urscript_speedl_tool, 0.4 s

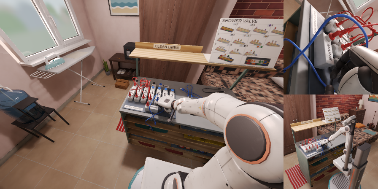R 188 650 502, 19 94 30, -68 -9 72, 7, tips 24 46 154, 25 88 156, 9 61 105, -14 57 93, -30 56 84. Base. Head 14 43. Camera 1541, 0 69 73, 100 0 0

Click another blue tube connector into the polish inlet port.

speedl(in_tool([0.002, 0.002, 0.007, 0.00, 0.00, 0.00]), a=5)
rq_move(238)
set_thumb([0.000, 0.000, 0.000])
set_index([0.000, 0.000, 0.000])
set_middle([0.000, 0.000, 0.000])
set_ring([0.000, 0.000, 0.000])
set_little([0.000, 0.000, 0.000])
set_base([0.000, 0.000, 0.000])
set_head([0.00, 0.00])
